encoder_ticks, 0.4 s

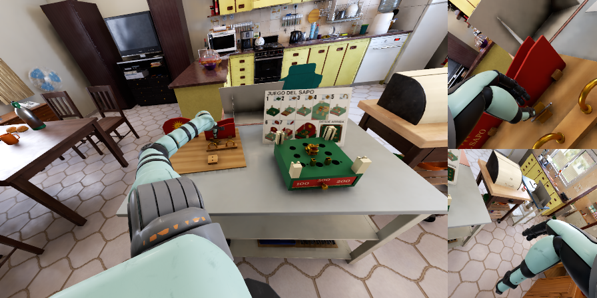R joints 144 65 -85 95 -112 112 -155, 444 -120 534, 0 0 -100, 100 0 0, 81, tips 13 -10 103, 18 89 104, 3 90 105. L joints -15 70 26 73 61 -60 56, 328 786 87, 7 12 -99, -52 -84 -14, 14, tips 13 -26 105, 18 -52 105, 3 -53 105. Torso joints 239. Base. Head 64 36. Camera 98 81 575, 27 72 -63, 89 -44 -12
3685,2789,1083,3130,775,3317,281,81,13,-10,103,18,89,104,3,90,105,1882,2849,2342,2884,2745,1370,2688,14,13,-26,105,18,-52,105,3,-53,105,239,0,0,2048,2777,2460

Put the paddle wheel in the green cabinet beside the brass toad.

3685,2789,1082,3130,775,3317,281,81,13,-10,103,18,89,104,3,90,105,1884,2842,2338,2866,2738,1392,2668,14,13,-26,105,18,-53,105,4,-53,105,239,0,0,2048,2775,2460
